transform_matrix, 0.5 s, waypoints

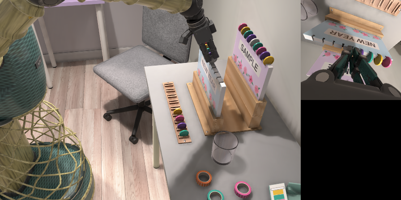R 882 -29 269, 42 7 -90, -17 99 0, 5. Camera 702 -959 874, -4 74 -67, 100 4 -2
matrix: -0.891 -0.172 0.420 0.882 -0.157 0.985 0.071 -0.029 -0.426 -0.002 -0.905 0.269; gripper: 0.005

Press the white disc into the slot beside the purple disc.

matrix: -0.891 -0.172 0.420 0.884 -0.157 0.985 0.070 -0.029 -0.425 -0.003 -0.905 0.244; gripper: 0.000
